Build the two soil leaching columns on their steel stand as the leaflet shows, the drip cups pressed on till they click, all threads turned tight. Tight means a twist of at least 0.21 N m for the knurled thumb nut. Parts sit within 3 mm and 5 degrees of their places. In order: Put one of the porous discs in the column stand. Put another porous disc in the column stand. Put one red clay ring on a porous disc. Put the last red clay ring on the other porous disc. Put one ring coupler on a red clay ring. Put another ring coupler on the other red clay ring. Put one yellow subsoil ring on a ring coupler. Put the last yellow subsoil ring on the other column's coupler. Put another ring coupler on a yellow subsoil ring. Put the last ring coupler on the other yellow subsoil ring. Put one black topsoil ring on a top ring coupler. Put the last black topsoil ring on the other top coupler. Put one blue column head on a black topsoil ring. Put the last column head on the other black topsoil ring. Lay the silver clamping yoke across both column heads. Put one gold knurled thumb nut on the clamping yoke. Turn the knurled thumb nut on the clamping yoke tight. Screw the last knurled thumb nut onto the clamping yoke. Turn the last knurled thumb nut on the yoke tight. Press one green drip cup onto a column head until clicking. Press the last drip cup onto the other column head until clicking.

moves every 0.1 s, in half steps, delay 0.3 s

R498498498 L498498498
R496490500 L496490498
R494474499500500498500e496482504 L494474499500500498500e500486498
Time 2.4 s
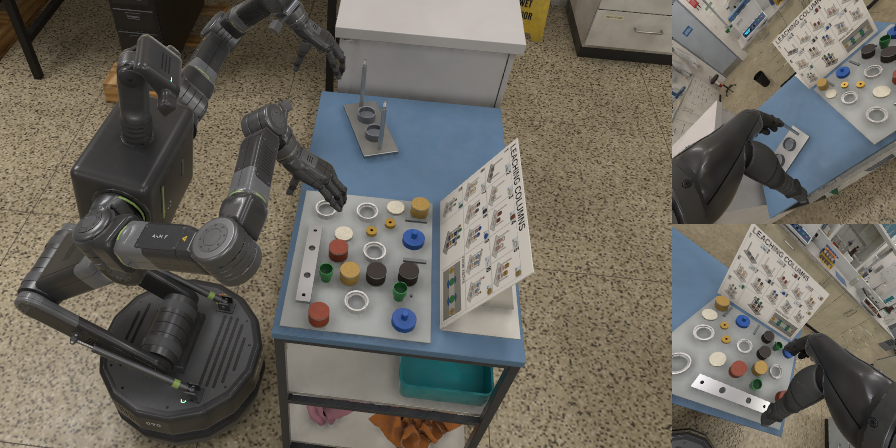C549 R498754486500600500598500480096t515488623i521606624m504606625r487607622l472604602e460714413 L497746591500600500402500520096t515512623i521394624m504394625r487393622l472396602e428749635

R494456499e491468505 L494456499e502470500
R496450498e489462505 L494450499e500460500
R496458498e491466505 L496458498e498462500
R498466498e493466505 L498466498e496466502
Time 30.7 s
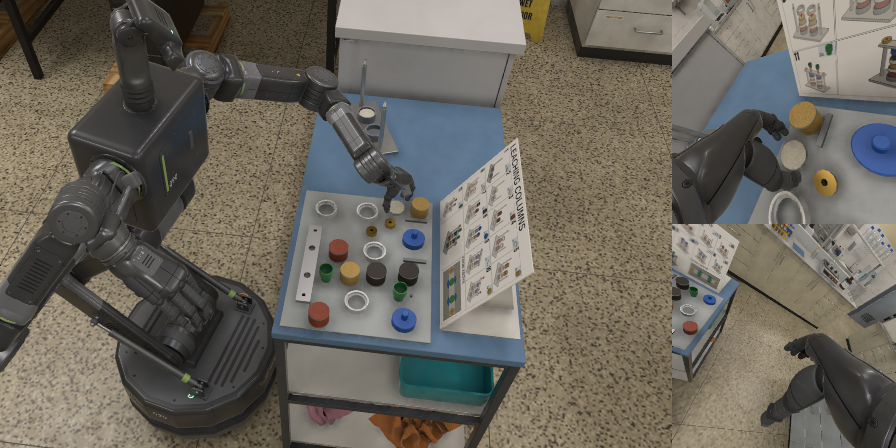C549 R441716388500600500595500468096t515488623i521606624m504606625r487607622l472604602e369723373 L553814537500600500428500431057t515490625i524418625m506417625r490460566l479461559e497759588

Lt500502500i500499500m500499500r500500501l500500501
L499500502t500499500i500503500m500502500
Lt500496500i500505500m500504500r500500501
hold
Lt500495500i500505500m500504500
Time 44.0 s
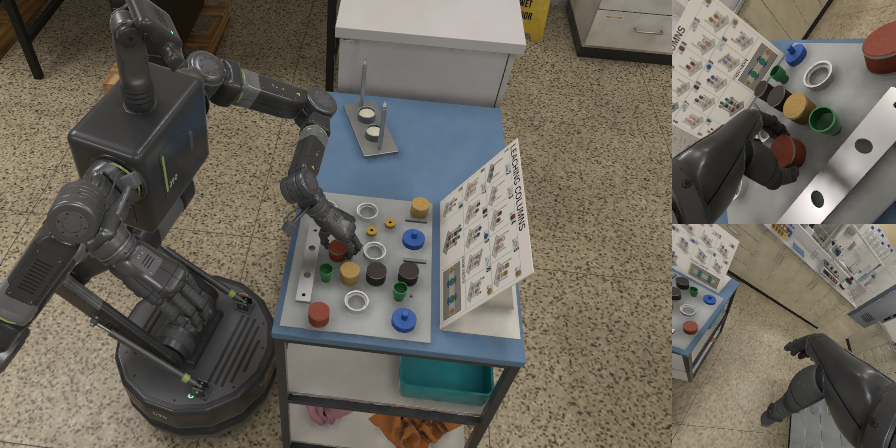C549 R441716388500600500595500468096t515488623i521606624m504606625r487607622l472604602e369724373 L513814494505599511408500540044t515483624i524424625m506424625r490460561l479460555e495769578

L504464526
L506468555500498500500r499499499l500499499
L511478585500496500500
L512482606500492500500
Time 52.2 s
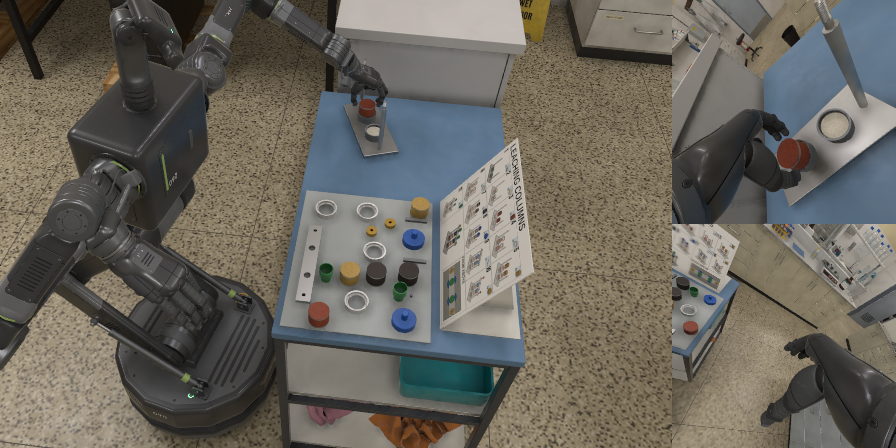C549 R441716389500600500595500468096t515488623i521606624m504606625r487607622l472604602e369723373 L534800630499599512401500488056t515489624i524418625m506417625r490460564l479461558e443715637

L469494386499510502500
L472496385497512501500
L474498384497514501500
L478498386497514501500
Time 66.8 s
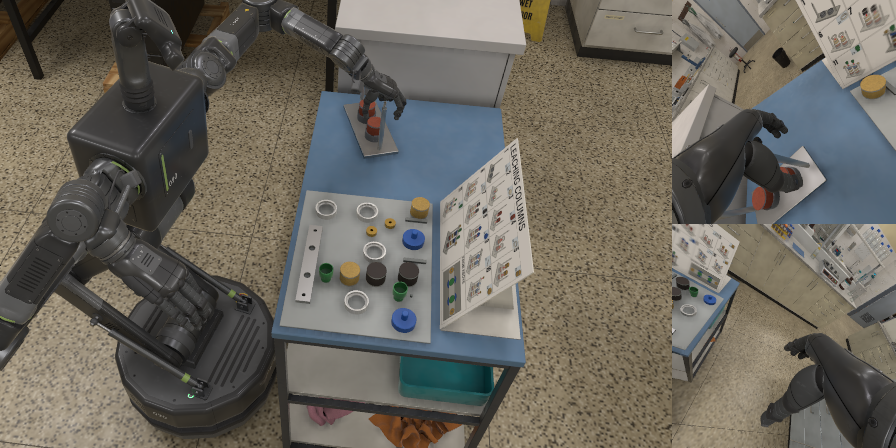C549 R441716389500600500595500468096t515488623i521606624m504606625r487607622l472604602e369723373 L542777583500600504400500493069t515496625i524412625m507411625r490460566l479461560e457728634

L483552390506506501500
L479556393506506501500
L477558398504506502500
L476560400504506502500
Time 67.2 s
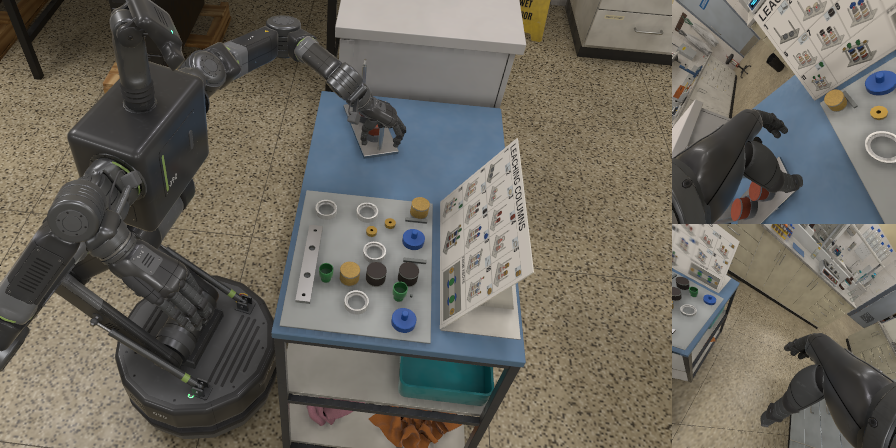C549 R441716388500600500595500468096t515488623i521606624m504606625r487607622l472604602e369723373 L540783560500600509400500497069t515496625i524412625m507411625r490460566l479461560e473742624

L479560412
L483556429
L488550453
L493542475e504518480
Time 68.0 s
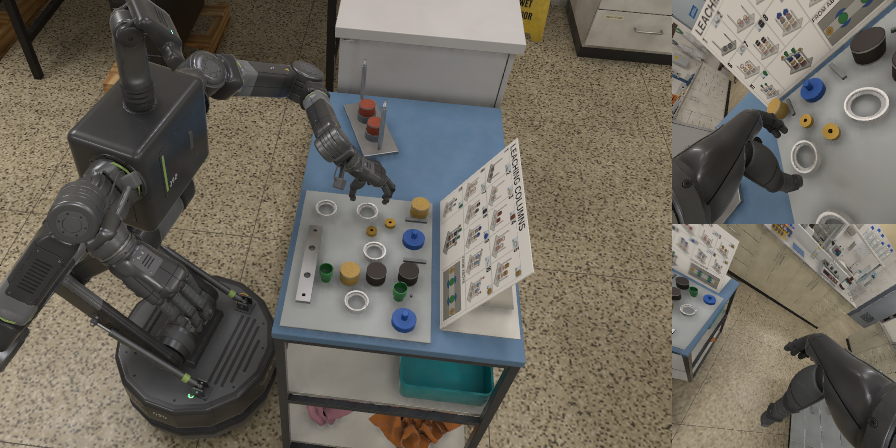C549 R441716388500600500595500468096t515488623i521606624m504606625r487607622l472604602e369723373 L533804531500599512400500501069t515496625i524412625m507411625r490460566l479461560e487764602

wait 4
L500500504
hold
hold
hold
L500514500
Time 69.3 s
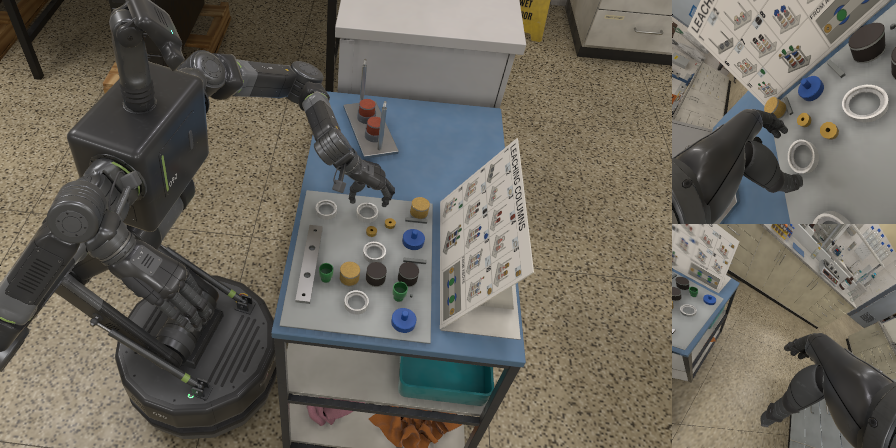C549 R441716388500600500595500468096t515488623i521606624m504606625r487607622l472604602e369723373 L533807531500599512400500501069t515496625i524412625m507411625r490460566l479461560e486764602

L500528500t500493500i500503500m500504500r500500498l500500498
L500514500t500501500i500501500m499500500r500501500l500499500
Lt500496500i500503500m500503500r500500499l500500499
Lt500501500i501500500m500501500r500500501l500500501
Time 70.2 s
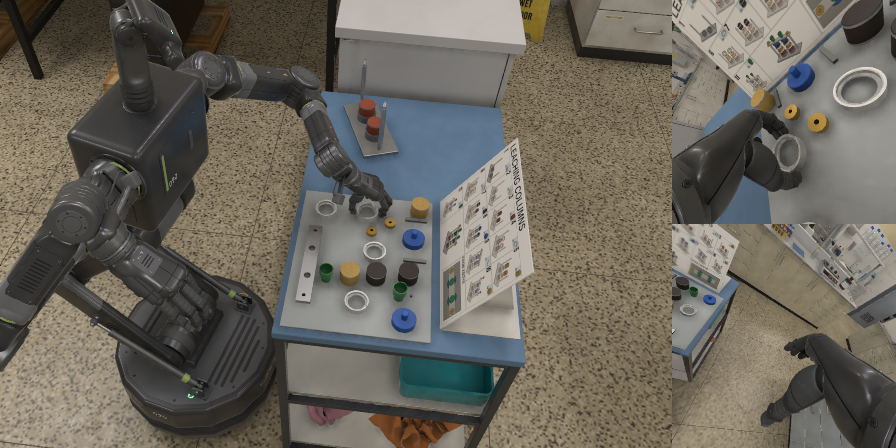C549 R441716388500600500595500468096t515488623i521606624m504606625r487607622l472604602e369723373 L533816531500599512400500501061t515491625i524415625m506415625r490460566l479461559e484768601

Lt500495500i500503500m500503500r500500499l500500499
Lt500488499i499505500m500505499r500500497l500500497
Lt501484498i499507499m500506498l501500497
Lt501486498r500500497
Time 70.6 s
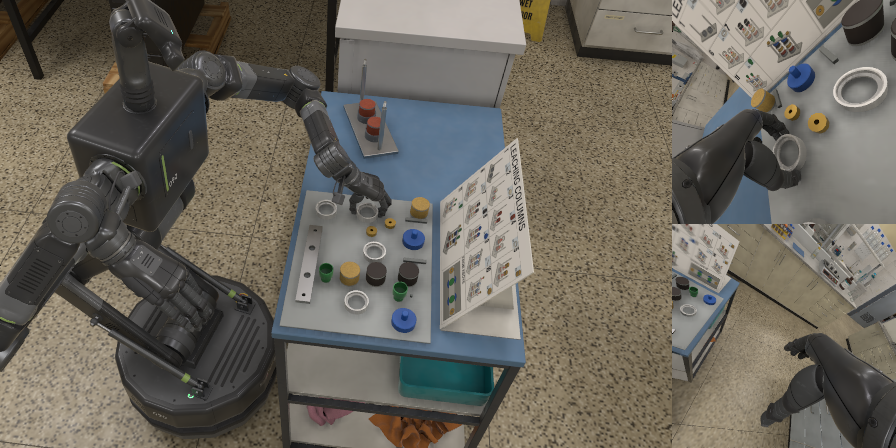C549 R441716388500600500595500468096t515488623i521606624m504606625r487607622l472604602e369723373 L533816531500599512400500501055t515490625i524419625m506420625r490460566l479461560e484768601

Lt501485498i499509499m500508498r500500497l501499497
hold
Lm500508499r500500497
Lr500499497l500500498
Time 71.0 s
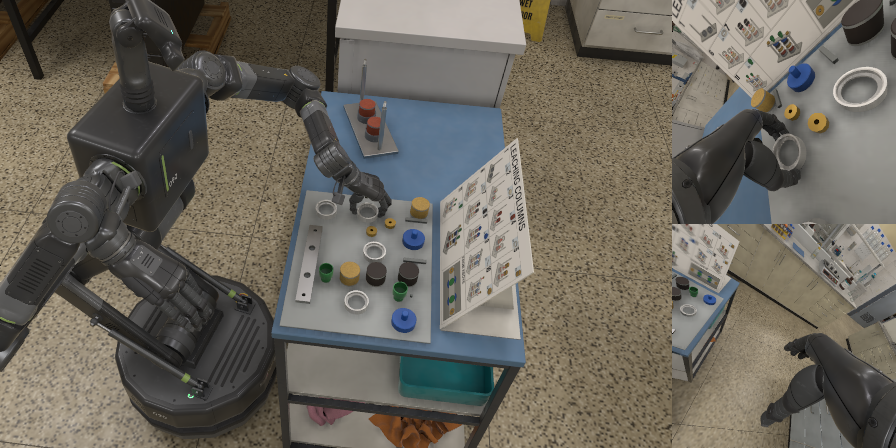C549 R441716388500600500595500468096t515488623i521606624m504606625r487607622l472604602e369723373 L533817531500599512400500501052t515487624i524419625m506420625r490460562l479461557e484768601

hold
L499490502r500499498l500500498
L501474503
L501456512r500499498l500499499
L501442527
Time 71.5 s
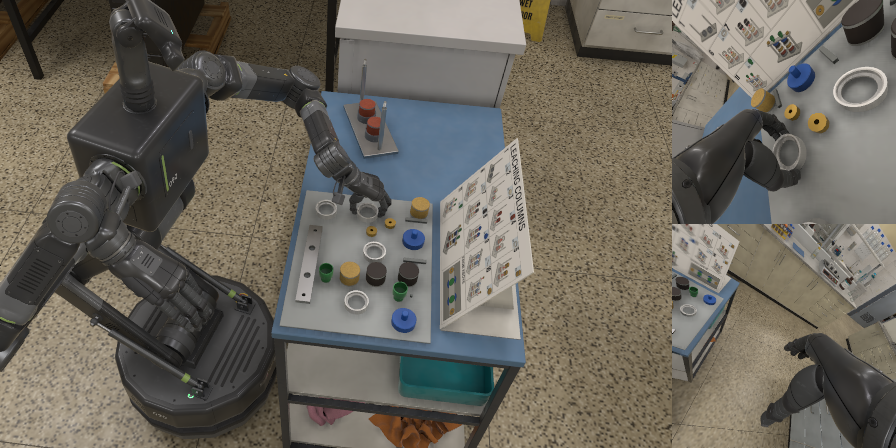C549 R441716388500600500595500468096t515488623i521606624m504606625r487607622l472604602e369723373 L533817531500599512400500501052t515487624i524420625m506420625r490459558l479460553e484768601

L502434549500498500500
L504428570500496500500r499499499l500499499e484444556
L504428585500494500500e474436565
L504428589500494500500e465432565
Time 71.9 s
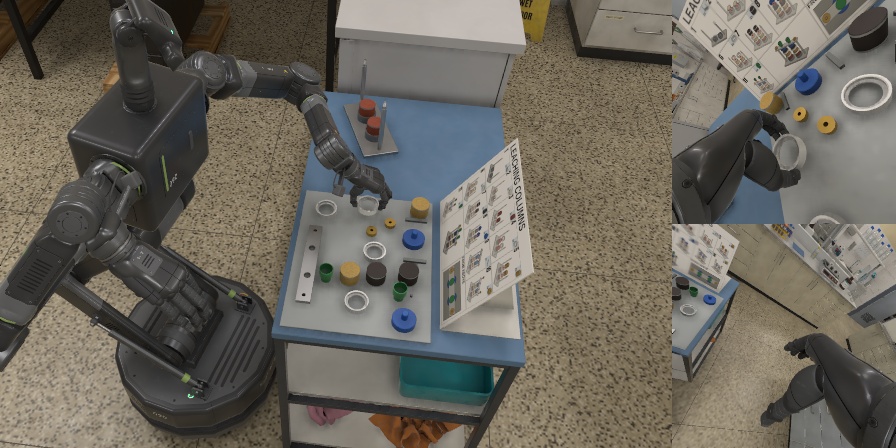C549 R441716388500600500595500468096t515488623i521606624m504606625r487607622l472604602e369723373 L533809533500599512400500501052t515487624i524420625m506420625r490458557l478459552e484765604

L504430591500494500500
L504430589500492500500
L506430592500492500500
L504430589499492502500
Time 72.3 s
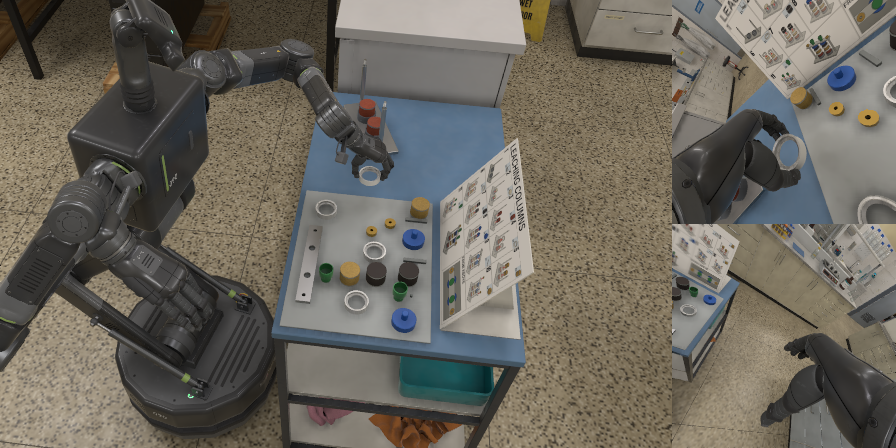C549 R441716388500600500595500468096t515488623i521606624m504606625r487607622l472604602e369723373 L534795549500599512400500498052t515487624i524420625m506420625r490457556l478458551e479753616

L506430592502490501500
L506436592502490501500
L505442598500490500500
L505450603500490500500
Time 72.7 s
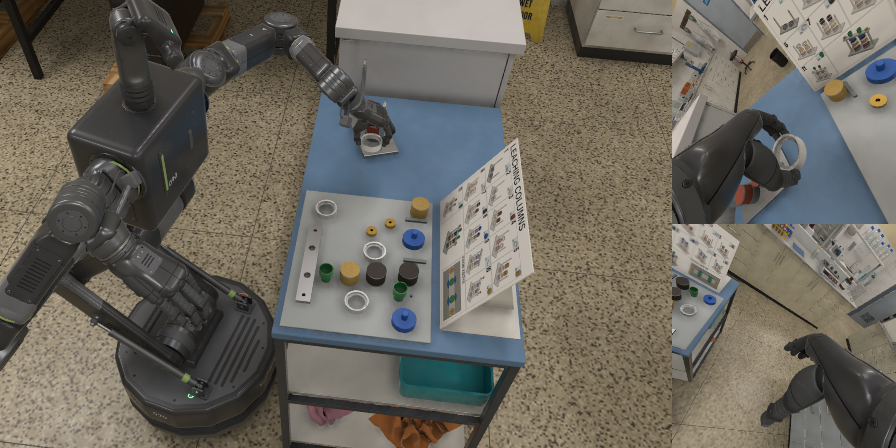C549 R441716388500600500595500468096t515488623i521606624m504606625r487607622l472604602e369723373 L535781567499599512400500493052t515487624i524420625m506420625r490457556l478458551e469739627

L505464607500490500500
L506486610500492500500
L506510610500492500500e440454513
L504532605500492500500
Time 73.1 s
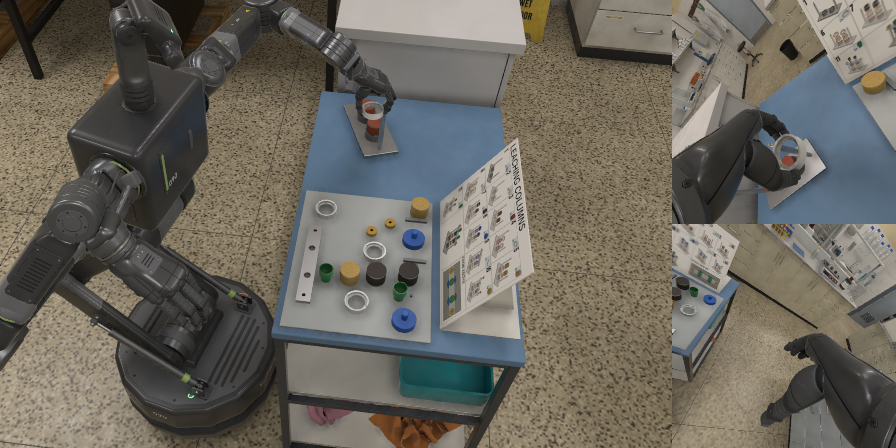C549 R441716388500600500595500468096t515488623i521606624m504606625r487607622l472604602e369723373 L535769586498599512401500486052t515487624i524420625m506420625r490457556l478458551e457727634

L503552597500492500500
L500566590500494500500
L500576581500494500500
L499578572
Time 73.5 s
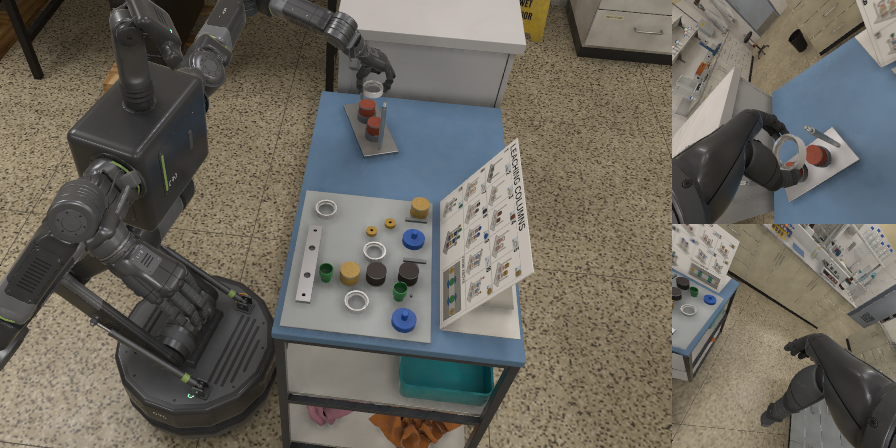C549 R441716389500600500595500468096t515488623i521606624m504606625r487607622l472604602e369724373 L536770608498599512402500480052t515487624i524420625m506420625r490457556l478458551e445717637

L500576559
L500570546503498499500
L501558529
L501544513
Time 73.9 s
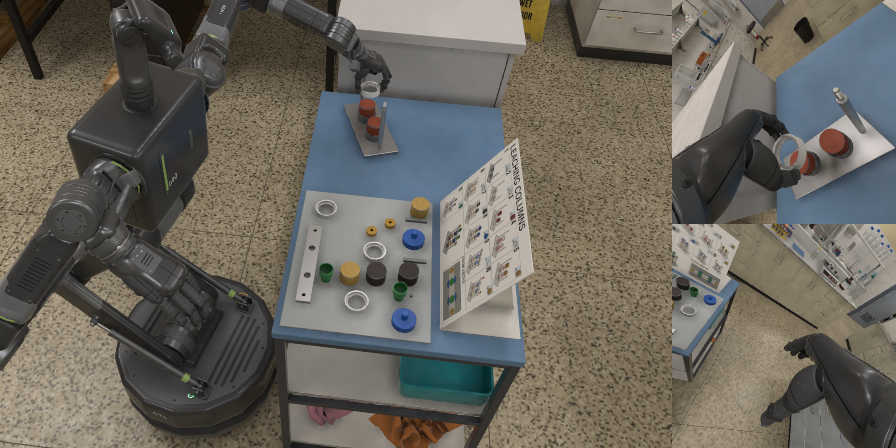C549 R441716389500600500595500468096t515488623i521606624m504606625r487607622l472604602e369724373 L536785625497599511403500476052t515487624i524420625m506420625r490457556l478458551e442714637

L500528504500500500500
hold
hold
hold
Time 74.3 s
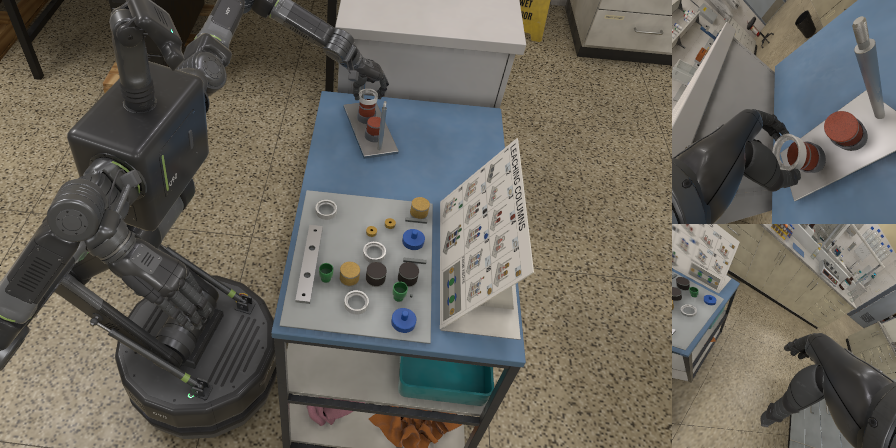C549 R441716389500600500595500468096t515488623i521606624m504606625r487607622l472604602e369724373 L536797632497599512403500475052t515487624i524420625m506420625r490457556l478458551e444716637

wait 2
L502498496
hold
L503498497
hold
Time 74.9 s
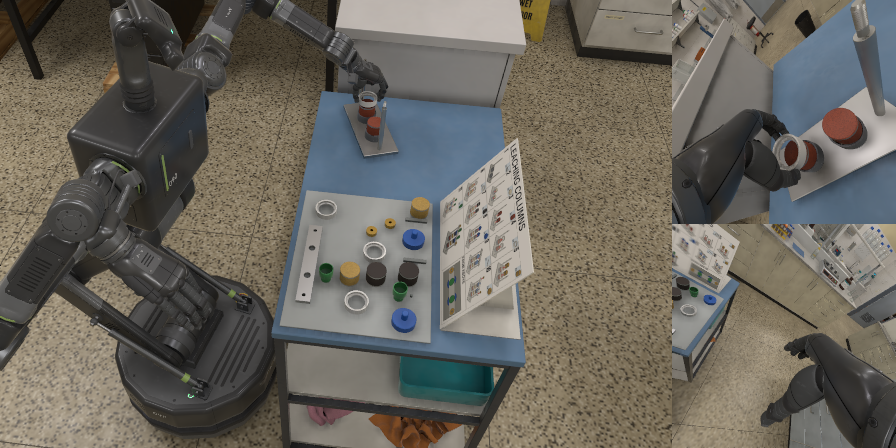C549 R441716389500600500595500468096t515488623i521606624m504606625r487607622l472604602e369723373 L536799633497599512403500476052t515487624i524420625m506420625r490457556l478458551e444716637

hold
L501500498
hold
L501504498
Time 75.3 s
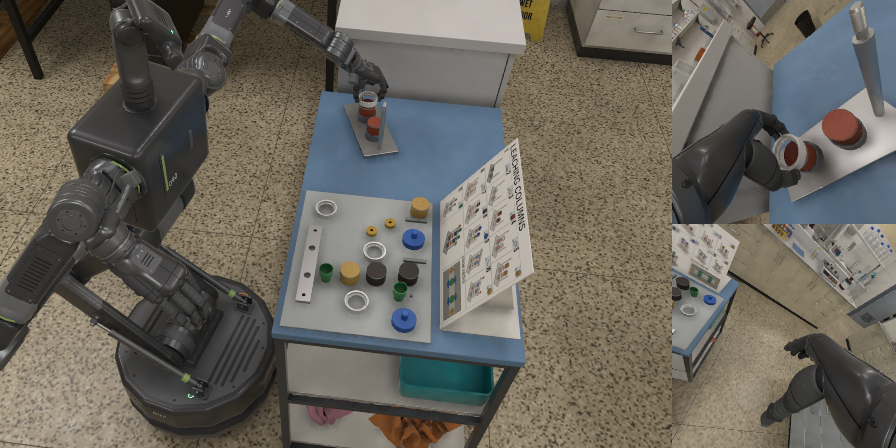C549 R441716389500600500595500468096t515488623i521606624m504606625r487607622l472604602e369723373 L536799632497599512403500475052t515487624i524420625m506420625r490457556l478458551e444716637

L501508498
L501510498
L501510498
L501510498
L501510498
L503506499
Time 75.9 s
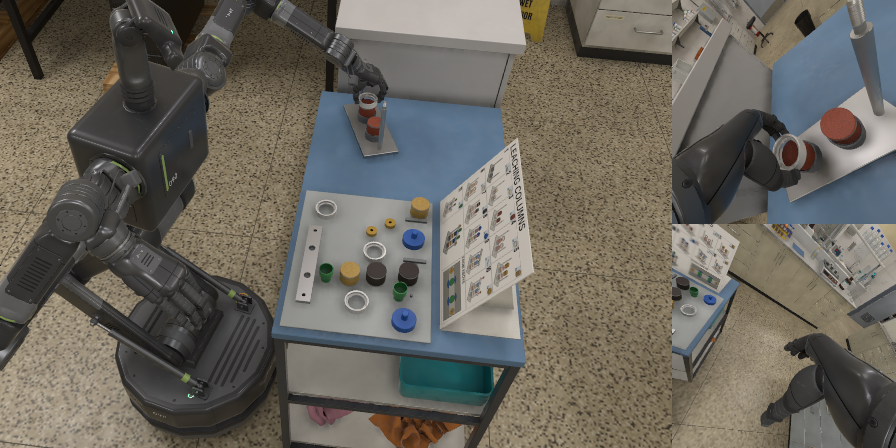C549 R441716389500600500595500468096t515488623i521606624m504606625r487607622l472604602e369723373 L536800632497599512403500475052t515487624i524420625m506420625r490457556l478458551e445717637

L503504499
L501502498
L501502498t500485498i500508499r500499500
hold
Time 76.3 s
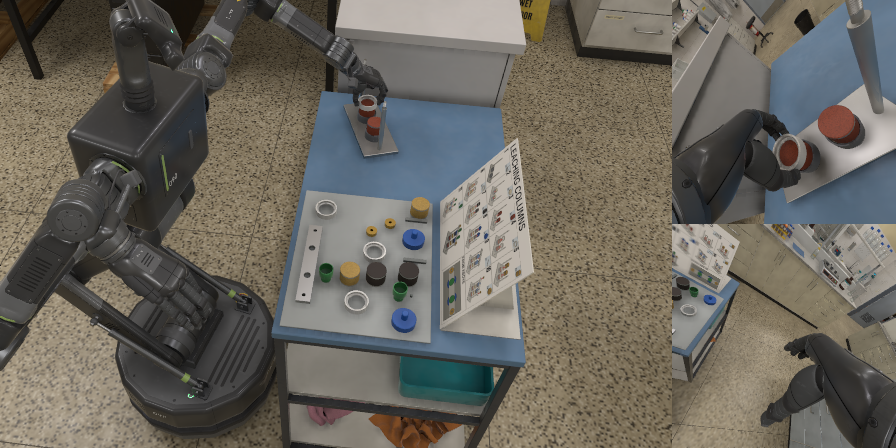C549 R441716389500600500595500468096t515488623i521606624m504606625r487607622l472604602e369723373 L536802632497599512403500476052t515487624i524420625m506420625r490457556l478458551e446718637

hold
L501500498499500502500t500489499i500505500m500505499
Lt500497500i500501500m500502500
Lt500501500i500499500m500499500
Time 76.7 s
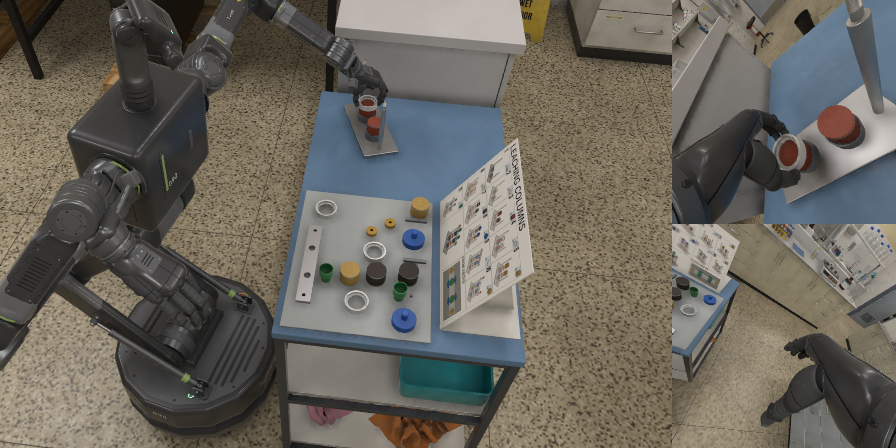C549 R441716389500600500595500468096t515488623i521606624m504606625r487607622l472604602e369723373 L536802632497599512403500476052t515487624i524420625m506420625r490457556l478458551e446718637

Lt500501500i500499500m500499500
Lt500502500i500498500m500498500
Lt501502500i500497500m500498500
Lt501503500m500497500
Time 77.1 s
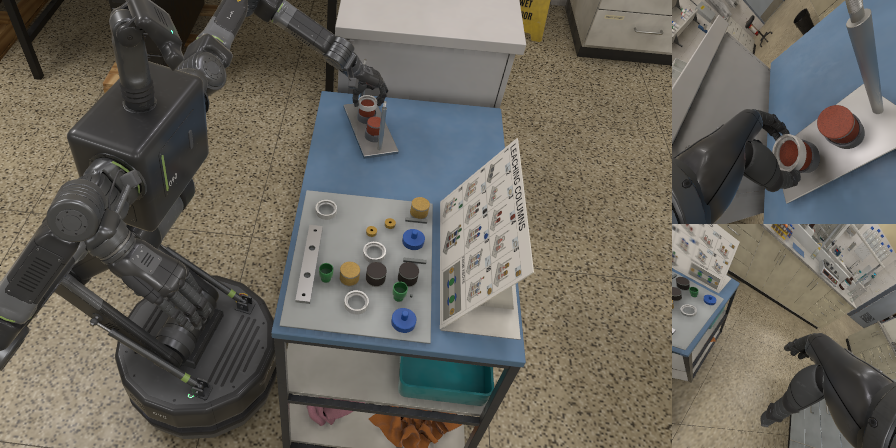C549 R441716389500600500595500468096t515488623i521606624m504606625r487607622l472604602e369723373 L536802632497599511403499476055t515489624i524419625m506419625r490457556l478458551e446718637

Lt500502500r500501502l500501501
L500494500t500502500i499497500m500496500r500502506l501503503
L501480498t500502500i499497500r500501504l500501504
L500464491t500502500i500497500m500497500r500503504l500501503
L494458464t500502500i500497500m500497500r500502504l500499504
L484464436t500502500i500498500m500498500l501501504
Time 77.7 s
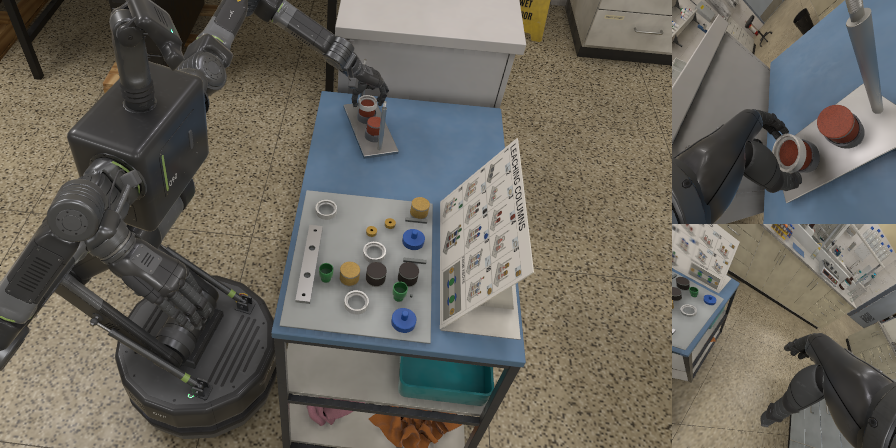C549 R441716389500600500595500468096t515488623i521606624m504606625r487607622l472604602e369724373 L536802632496599511403499475063t515492624i524415625m506414625r490458560l478460553e446718637

L473478407498498499500l501501504
L466492393496496498500r500500502
L460500386496494498500
L457506385496494500500r500499501
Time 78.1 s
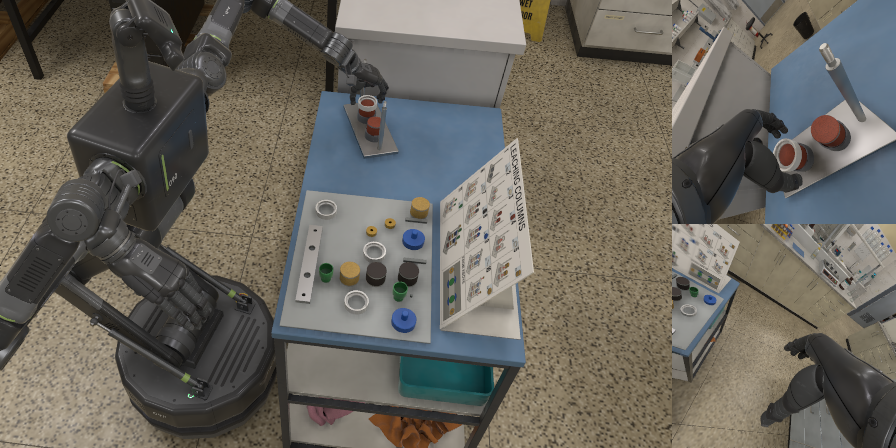C549 R441716389500600500595500468096t515488623i521606624m504606625r487607622l472604602e369723373 L533795624497599511403500475068t515495624i524411625m506411625r490461564l478461558e443715637

L458510386494494499500
L460514386494496499500
L466518384494496499500
L470522384494494499500
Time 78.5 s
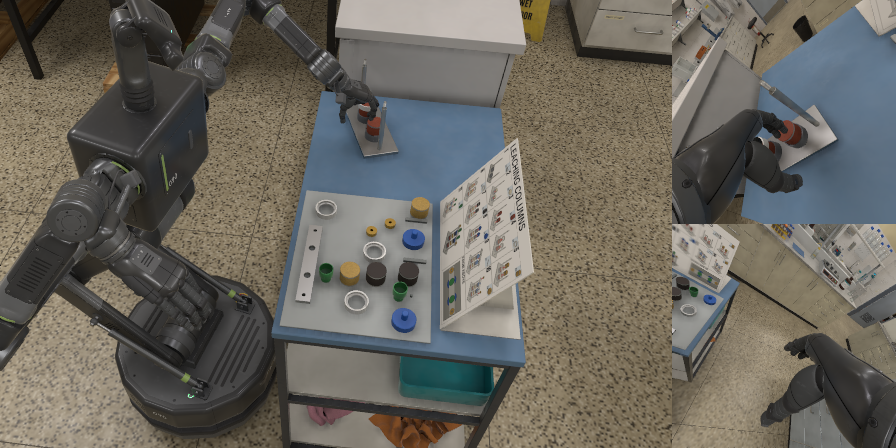C549 R441716389500600500595500468096t515488623i521606624m504606625r487607622l472604602e369723373 L525795601498600508404500471069t515495624i524411625m506411625r490460566l479461560e445717637

L474524384494494499500
L475524382496494498500
L477524383496494498500e588594443
L477522383496496500500
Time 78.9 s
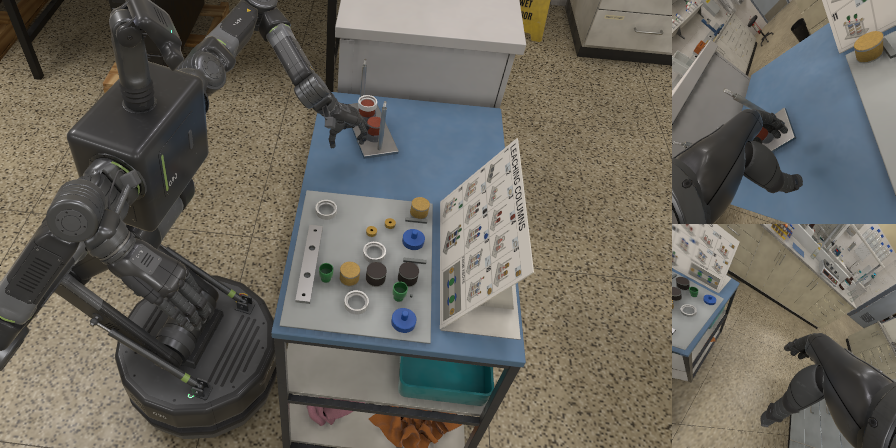C549 R441716389500600500595500468096t515488623i521606624m504606625r487607622l472604602e369723373 L518799578499600504405500468069t515495624i524411625m506411625r490460566l479461560e455727635

L474514384496496500500
L469510390
L466504402498498499500
L468500423
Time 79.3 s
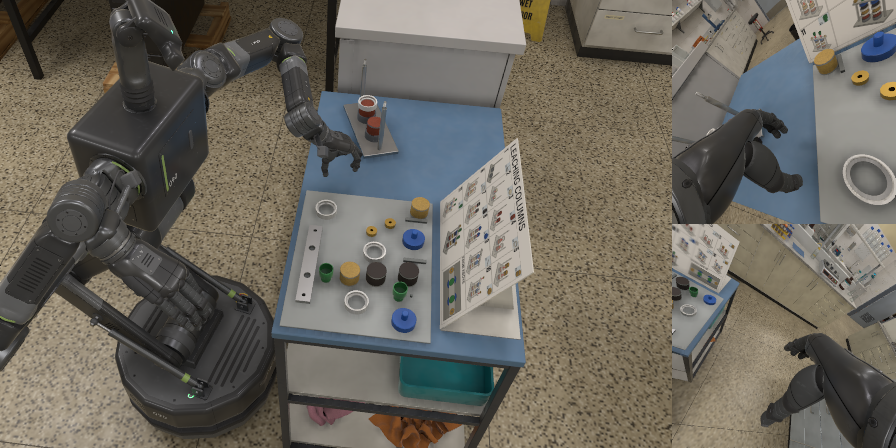C549 R441716388500600500595500468096t515488623i521606624m504606625r487607622l472604602e369723373 L513803554500600501407500464069t515495624i524411625m506411625r490460566l479461560e472746624

L474500445
L483502464
L492504483
hold
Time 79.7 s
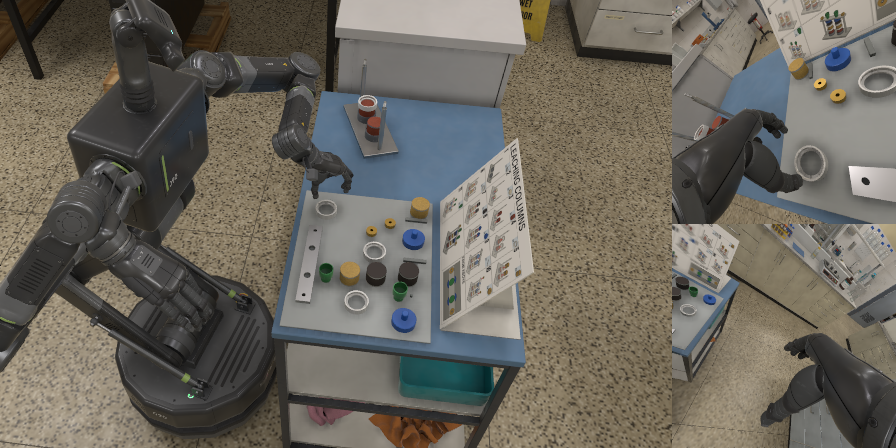C549 R441716388500600500595500468096t515488623i521606624m504606625r487607622l472604602e369723373 L507804536500600500407500463069t515495624i524411625m506411625r490460566l479461560e484761607

hold
hold
hold
hold
L498500504
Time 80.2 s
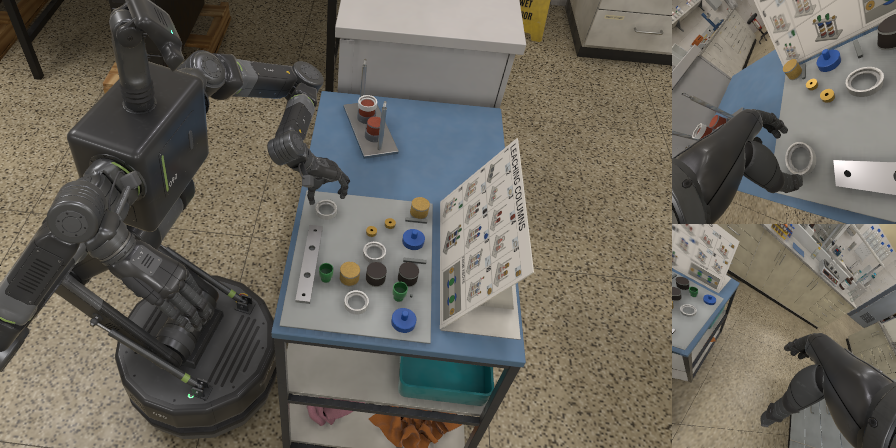C549 R441716388500600500595500468096t515488623i521606624m504606625r487607622l472604602e369723373 L505805532500600500407500463069t515495624i524411625m506411625r490460566l479461560e486765601

hold
hold
L501500503
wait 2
L502514501e500498500
L502532501
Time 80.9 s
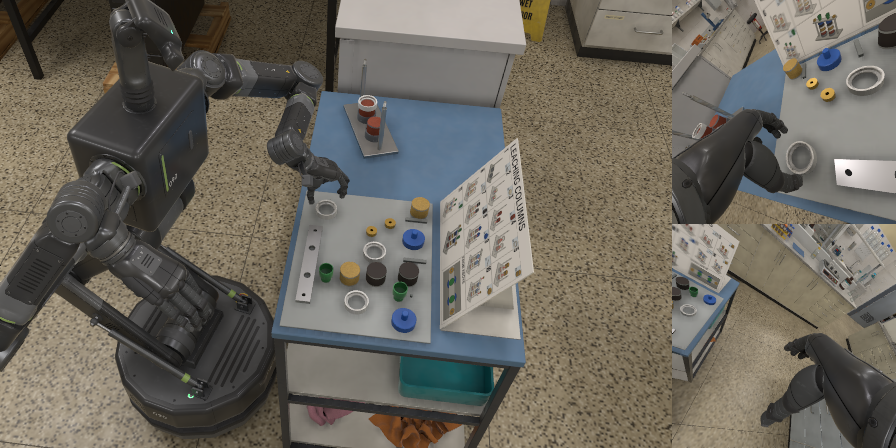C549 R441716388500600500595500468096t515488623i521606624m504606625r487607622l472604602e369723373 L505805533500600500407500463069t515495624i524411625m506411625r490460566l479461560e486765602

L501544503
L501548503t500497500i500503500m500503500
L501540503t500496500i500502500m500502500
L500528500t500491500i500504500m500504500r500500498l500499498
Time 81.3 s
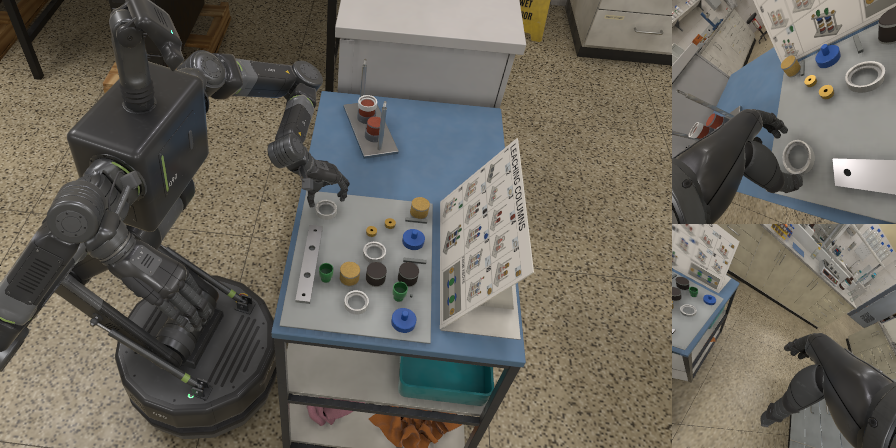C549 R441716388500600500595500468096t515488623i521606624m504606625r487607622l472604602e369723373 L505809533500600500407500463069t515495624i524411625m506411625r490460566l479461560e485765602

L500514500t500499500i500501500m500501500r500500501l500499500
Lr500500501l500500501
hold
Lt500498500i500503500m500503500
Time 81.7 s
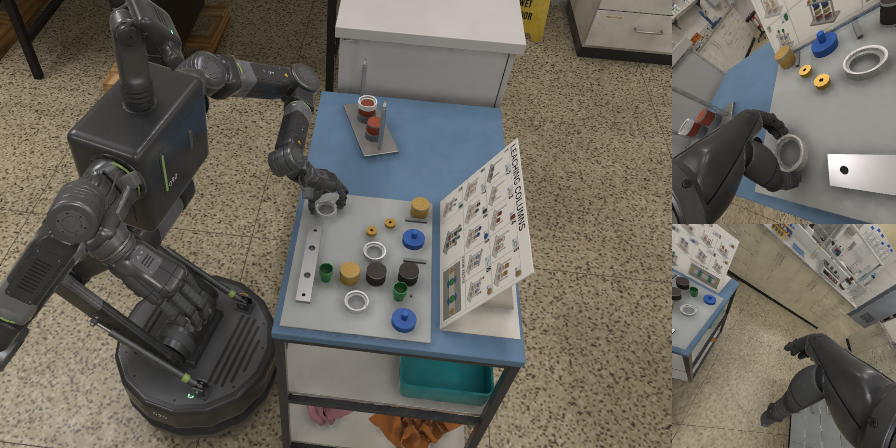C549 R441716388500600500595500468096t515488623i521606624m504606625r487607622l472604602e369723373 L505816533500600500407500463060t515489624i524415625m506414625r490460565l479461559e483767603

Lt500495500i500505500m500505500
Li500505500m500505500
Lt500496500i500505500m500505500
Lt500499500i500501500m500501500
Lt500493500i500502500m500502500r500500499l501500499
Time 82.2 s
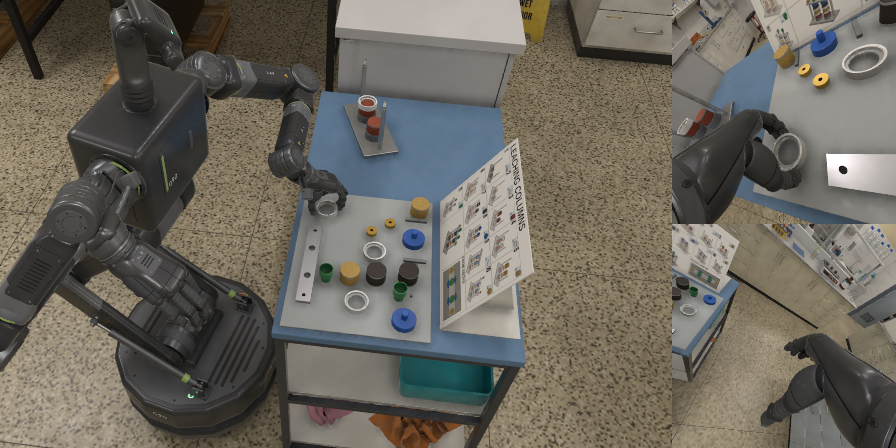C549 R441716388500600500595500468096t515488623i521606624m504606625r487607622l472604602e369723373 L505817533500600500407500463057t515489624i524417625m506417625r490460566l478461560e483768603

Lt501487499i500505500m500504499r500500497l501500497
Lt501484498i499506499m500506498
Lt501486498i499507499m500507498r500500497l501500497
Lt501485498i499509499m500508498r500500497l501500497
Lm500508499r500500497
